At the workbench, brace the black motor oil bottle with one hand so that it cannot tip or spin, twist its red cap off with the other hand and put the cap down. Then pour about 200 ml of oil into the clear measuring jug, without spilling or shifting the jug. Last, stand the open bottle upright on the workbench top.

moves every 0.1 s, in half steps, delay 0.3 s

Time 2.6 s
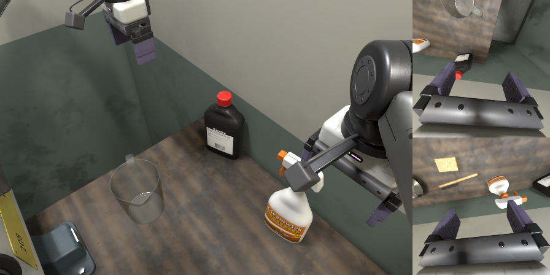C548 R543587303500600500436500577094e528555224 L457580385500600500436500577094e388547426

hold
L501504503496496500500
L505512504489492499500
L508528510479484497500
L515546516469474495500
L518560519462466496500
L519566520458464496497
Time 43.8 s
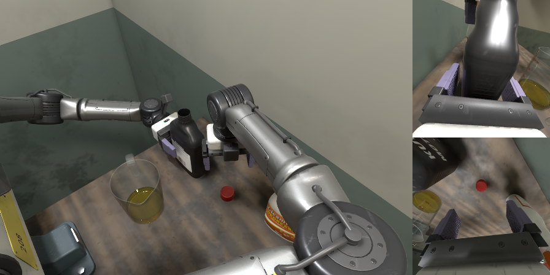C548 R506639353500600500600500506092e532581277 L479654382566500425425500434080e367643412

L450476556
L458460549
L467452538e470482508
L478456523e479490503
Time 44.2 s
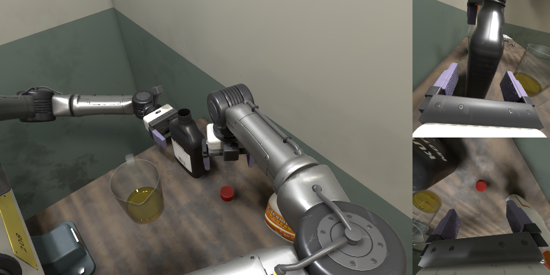C548 R506639353500600500600500506092e532581277 L470652391566500425425500434089e360641413

L489470510e489494504
L497484503500500500500
hold
hold
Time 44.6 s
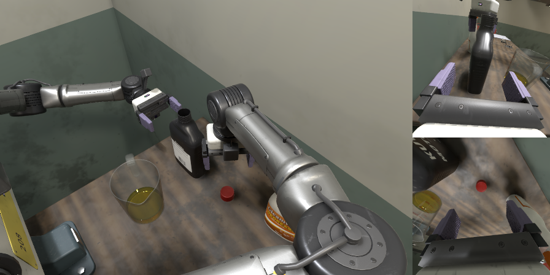C548 R506639354500600500600500506092e532581277 L463644399566500425425500434094e353637415

hold
hold
hold
hold
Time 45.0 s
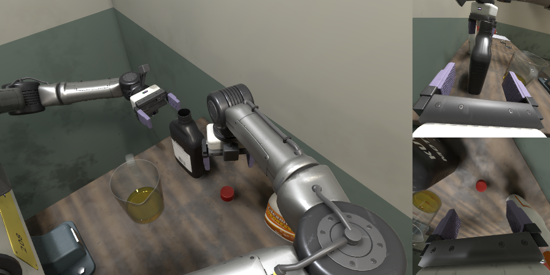C548 R506639353500600500600500506092e532581277 L463642399566500425425500434094e352636416

hold
hold
hold
hold
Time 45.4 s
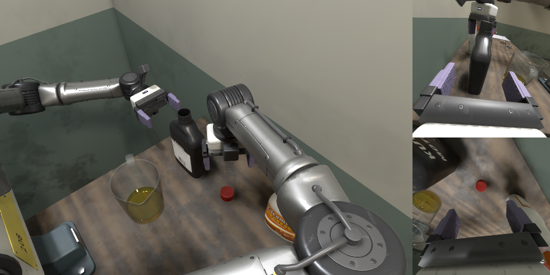C548 R506639353500600500600500506092e532581277 L463642399566500425425500434094e353636416

hold
hold
hold
hold
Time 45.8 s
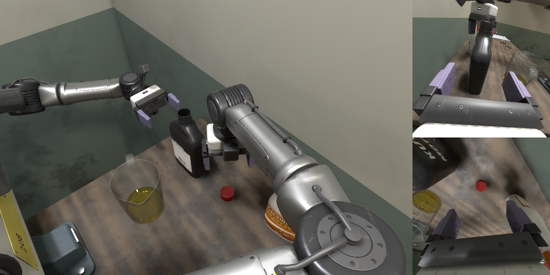C548 R506639353500600500600500506092e532581277 L463642399566500425425500434094e353637416

hold
hold
hold
hold
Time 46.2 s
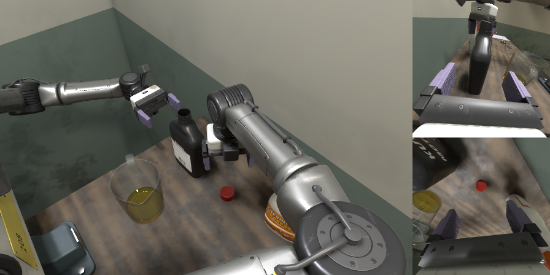C548 R506639353500600500600500506092e532581277 L463642399566500425425500434094e353637416

done
